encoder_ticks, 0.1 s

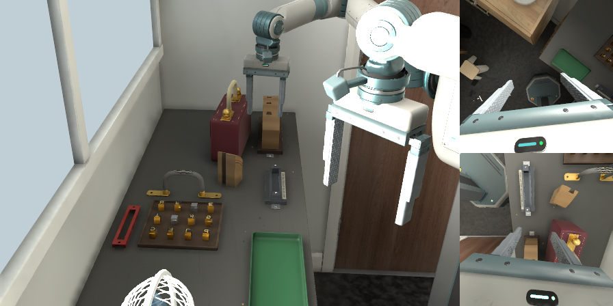R joints 76 124 -77 130 96 -86 -32, 205 -611 194, 0 -1 -100, 62 -78 1, 80. L joints 113 18 -90 88 -68 98 -108, 588 30 377, 0 0 -100, 0 -100 0, 128. Torso joints 700. Base. Camera 1169 416 812, -55 -68 -48, -78 63 0
2909,3456,1167,3523,3138,1074,1684,80,3331,2247,1027,3050,1270,3160,820,128,700,0,0,2048

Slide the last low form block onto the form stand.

2893,3327,1207,3481,3135,1050,1839,80,3331,2248,1027,3051,1270,3159,821,128,701,0,0,2048
